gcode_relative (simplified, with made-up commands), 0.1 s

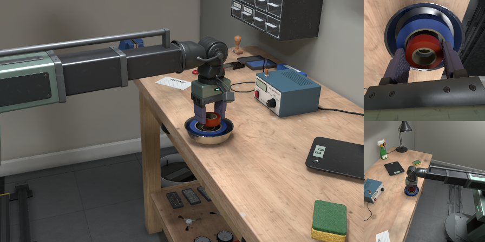R 698 78 73, 0 0 -100, -97 -24 0, 56. Camera 253 -936 610, 30 84 -45, 94 -34 0

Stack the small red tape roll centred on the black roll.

G91 G1 X-0.1 Y0.8 Z0.1 A0.0 B0.0 C0.0 S50.4
